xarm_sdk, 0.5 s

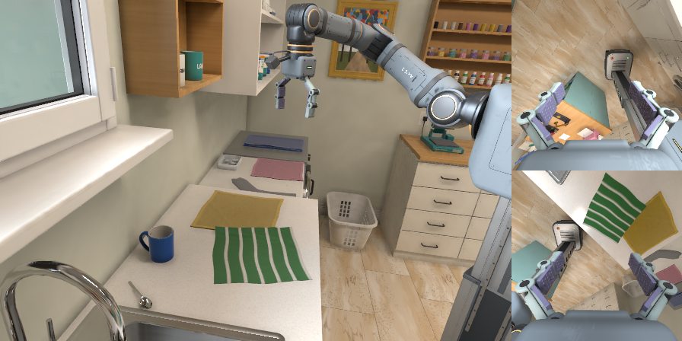R 399 -465 503, 0 1 -100, -1 -100 -1, 106. L 401 337 510, 0 0 -100, 0 -100 0, 106. Camera 1002 174 690, -56 -74 -38, -81 59 6
right.set_servo_cartesian([399.4, -465.4, 503.0, -179.4, 0.1, -0.6])
right.set_gripper_position(850)
left.set_servo_cartesian([401.4, 337.5, 510.1, 180.0, 0.1, 0.0])
left.set_gripper_position(850)

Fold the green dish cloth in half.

right.set_servo_cartesian([387.6, -579.5, 327.2, -174.0, 8.0, -13.2])
left.set_servo_cartesian([402.5, 336.4, 510.4, 180.0, 0.0, 0.0])
